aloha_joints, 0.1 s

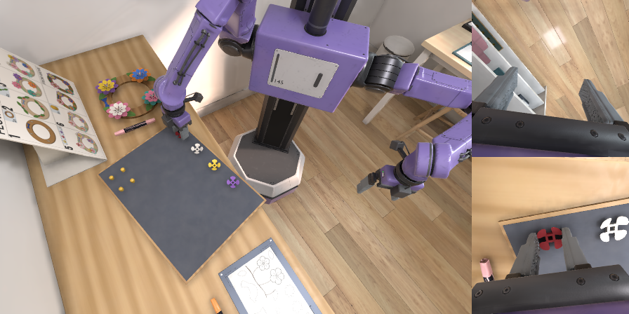R joints 157 -12 -24 131 45 -42 -10, 366 -347 26, 0 0 -100, 44 90 0, 34. L joints 140 79 48 124 64 112 -169, 402 328 89, 0 0 -100, -11 99 1, 94. Torso joints 624. Base. Camera 782 -47 739, -47 -10 -88, -30 95 6
[2.443, 1.385, 0.835, 2.165, 1.120, 1.956, -2.947, 1.00, 2.734, -0.202, -0.419, 2.294, 0.788, -0.730, -0.181, 0.36, 0.624, 0.000, 0.000, 0.000]

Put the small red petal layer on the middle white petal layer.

[2.443, 1.385, 0.835, 2.165, 1.120, 1.956, -2.947, 1.00, 2.749, -0.209, -0.426, 2.292, 0.783, -0.753, -0.173, 0.34, 0.624, 0.000, 0.000, 0.000]
